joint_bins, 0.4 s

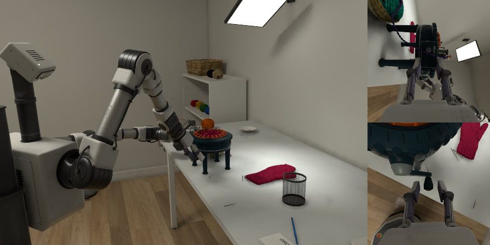R joints 154 9 119 -84 -25 81, 567 -362 102, 45 -34 -82, -24 -94 25, 42. L joints 89 -22 9 95 -63 -12, 734 -225 139, 10 -99 0, 0 0 100, 34. Torso joints 440. Camera -601 -990 582, 84 49 -24, 50 -87 -4

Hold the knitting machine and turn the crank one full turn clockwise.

124 130 126 121 128 134 112 129 128 129 129 128 127 54 128
